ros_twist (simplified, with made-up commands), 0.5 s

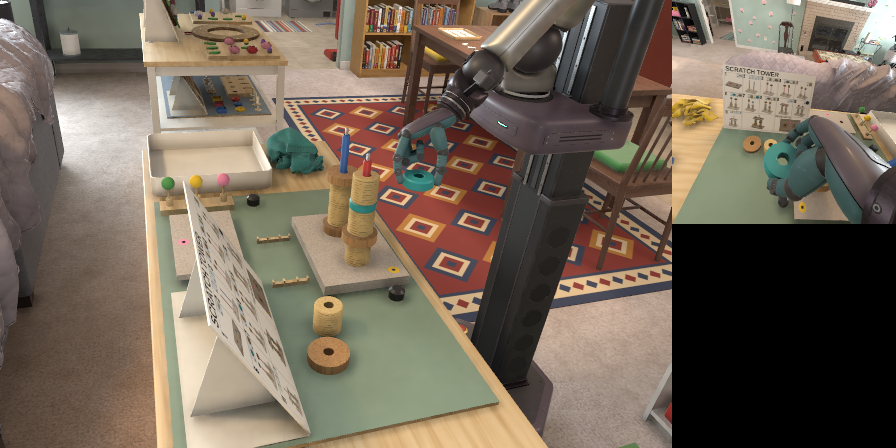R 415 226 324, 13 45 -88, 96 -29 0, 35, tips 15 12 124, 15 79 125, 7 45 63, -10 43 56, -22 42 51. Base. Camera 881 1063 773, -30 -81 -51, -95 31 8

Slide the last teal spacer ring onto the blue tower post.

twist: {linear: {x: 0.029, y: -0.233, z: 0.041}, angular: {x: 0.00, y: 0.00, z: -0.22}}
gripper: {position: 0.020}
thumb: {thumb_x: 0.000, thumb_y: 0.000, thumb_z: 0.000}
index: {index_x: 0.000, index_y: 0.000, index_z: 0.000}
middle: {middle_x: 0.000, middle_y: 0.000, middle_z: 0.000}
ring: {ring_x: 0.000, ring_y: 0.000, ring_z: 0.000}
little: {little_x: 0.000, little_y: 0.000, little_z: 0.000}
cmd_vel: {linear: {x: 0.000, y: 0.000}, angular: {z: 0.000}}
